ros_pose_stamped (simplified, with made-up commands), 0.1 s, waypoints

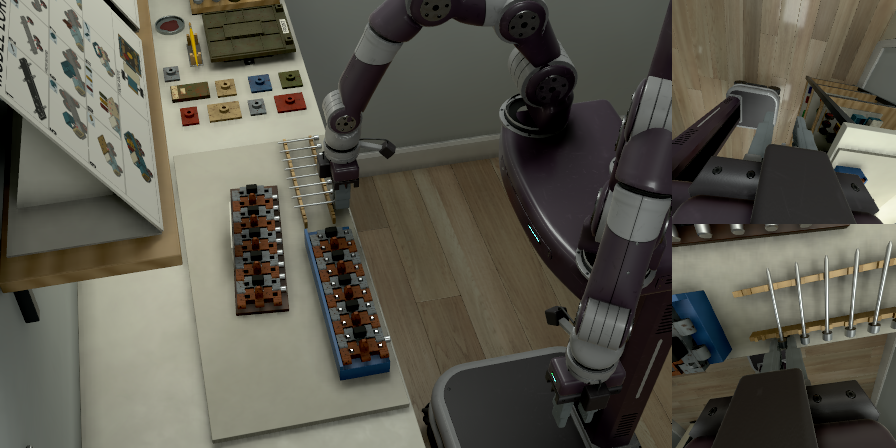R 435 -203 36, 1 0 -100, -1 -100 0, 11. L 221 419 144, 0 -1 -100, 100 -1 0, 30. Base. Camera 721 1076 1331, -15 -68 -72, -98 21 0
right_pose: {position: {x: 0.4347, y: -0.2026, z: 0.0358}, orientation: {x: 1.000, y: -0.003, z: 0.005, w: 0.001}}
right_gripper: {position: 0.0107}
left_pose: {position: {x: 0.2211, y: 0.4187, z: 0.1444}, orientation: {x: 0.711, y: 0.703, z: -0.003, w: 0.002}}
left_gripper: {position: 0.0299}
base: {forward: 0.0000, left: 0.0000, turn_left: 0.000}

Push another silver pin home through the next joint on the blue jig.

right_pose: {position: {x: 0.4344, y: -0.2025, z: 0.0366}, orientation: {x: 1.000, y: -0.006, z: 0.004, w: -0.002}}
right_gripper: {position: 0.0000}
left_pose: {position: {x: 0.2206, y: 0.4185, z: 0.1446}, orientation: {x: 0.711, y: 0.703, z: -0.003, w: 0.003}}
base: {forward: -0.0006, left: 0.0006, turn_left: 0.000}
